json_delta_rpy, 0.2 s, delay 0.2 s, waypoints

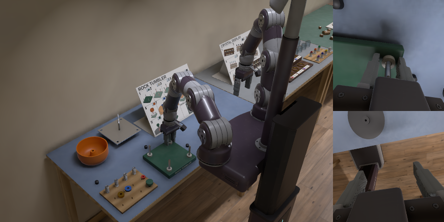R 283 -344 306, -1 0 -100, 0 -100 0, 94. L 477 -5 44, 0 0 -100, -8 -100 0, 36. Base. Camera -487 1011 1219, 57 -59 -57, -71 -70 0

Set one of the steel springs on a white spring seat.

{"right": {"position": {"x": 0.0, "y": 0.6, "z": 0.3}, "rotation": {"roll": -0.3, "pitch": -0.5, "yaw": 0.0}}, "left": {"position": {"x": 0.0, "y": 0.0, "z": 60.0}, "rotation": {"roll": -0.2, "pitch": -0.2, "yaw": -0.1}}, "base": {"forward": -0.2, "left": -0.3, "turn_left": 0.0}}
